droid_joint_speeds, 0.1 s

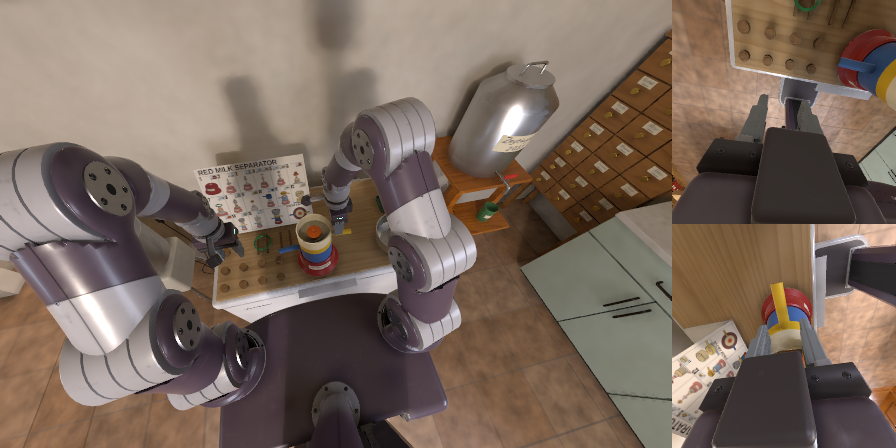R joints -14 22 19 110 0 30 104, 401 -103 250, -1 0 -100, -100 0 1, 44. L joints 7 6 22 122 0 29 -8, 349 225 286, 1 0 -100, 0 -100 0, 44. Torso joints 874. Base. Camera 9 -14 886, 52 -12 -84, -22 -98 0

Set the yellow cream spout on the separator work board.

[0.00, 0.27, 0.18, -0.09, 0.01, -0.36, -0.01, 0.54, 0.00, -0.01, 0.00, 0.01, 0.00, -0.01, 0.00, 0.53, 0.000, 0.000, 0.000, 0.00]
